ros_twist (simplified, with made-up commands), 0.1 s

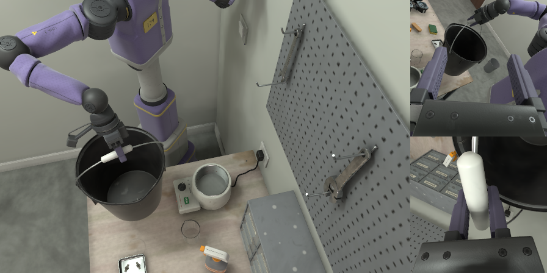R 236 -397 516, 37 -19 -91, -80 43 -42, 20. L 266 79 755, 7 -99 -13, -90 -12 42, 68. Camera 669 -641 1321, -28 44 -85, 85 53 0

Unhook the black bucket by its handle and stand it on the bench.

right_twist: {linear: {x: 0.001, y: -0.001, z: -0.238}, angular: {x: 0.00, y: 0.00, z: 0.00}}
right_gripper: {position: 0.000}
left_twist: {linear: {x: 0.000, y: 0.000, z: 0.000}, angular: {x: 0.00, y: 0.00, z: 0.00}}
left_gripper: {position: 0.068}
